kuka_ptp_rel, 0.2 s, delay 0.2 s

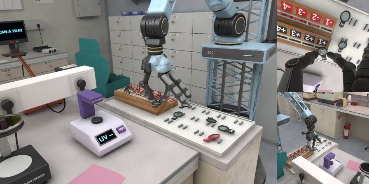R joints 15 40 17 99 -16 44 -90, 748 -35 93, 0 0 -100, -16 99 0, 27, tips 0 -27 176, 30 124 157, 0 24 178, -30 124 157. Torso joints 597. Camera 1427 468 430, -70 -62 -35, -65 76 -5

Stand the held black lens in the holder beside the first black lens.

PTP_REL {A1 -4.49, A2 1.25, A3 -4.90, A4 -3.74, A5 2.22, A6 5.26, A7 14.70}
GRIP(27.2)
